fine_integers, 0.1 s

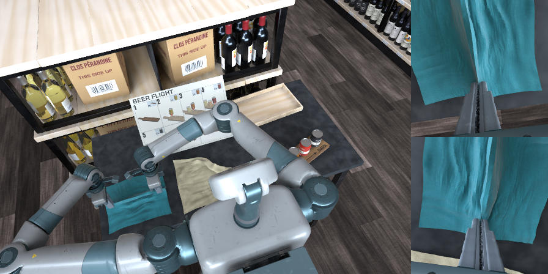R 439 238 34, 1 0 -100, 100 0 1, 2. L 440 452 33, 0 -1 -100, -100 1 0, 2. Base. Camera -223 153 1205, 59 -13 -80, -30 -95 -7
43926,23845,3435,22228,22138,74,181,43971,45158,3348,22083,-22220,51,211,0,0,0

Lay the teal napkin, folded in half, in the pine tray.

43905,23739,3860,22220,22101,-9,0,43939,45299,3821,22101,-22230,-26,383,-6,-5,4
